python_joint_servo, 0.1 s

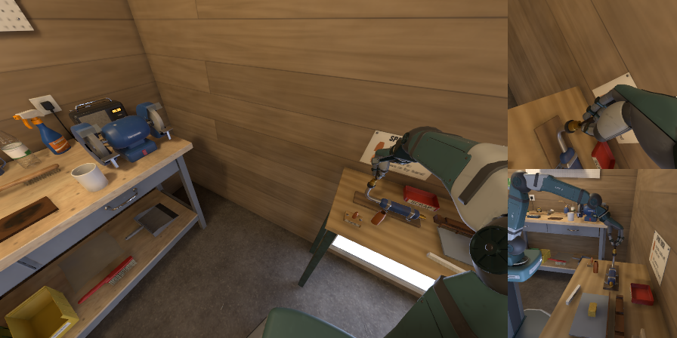R joints 4 10 98 33 -19, 621 -41 156, 4 -20 -98, 98 18 1, 3, tips 16 38 124, 24 57 125, 7 55 125. Torso joints 473. Base. Camera 17 206 583, 69 29 -66, 39 -92 0
arm.servo_j([0.078, 0.176, 1.704, 0.583, -0.327])
arm.gripper.move(0.003)
arm.move_thumb(0.016, 0.038, 0.124)
arm.move_index(0.024, 0.057, 0.125)
arm.move_middle(0.007, 0.055, 0.125)
torso.move(0.473)
base.move(0.000, 0.000, 0.000)

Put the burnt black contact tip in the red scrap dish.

arm.servo_j([0.084, 0.179, 1.676, 0.625, -0.245])
arm.gripper.move(0.000)
arm.move_thumb(0.016, 0.049, 0.120)
arm.move_index(0.022, 0.049, 0.122)
arm.move_middle(0.006, 0.051, 0.123)
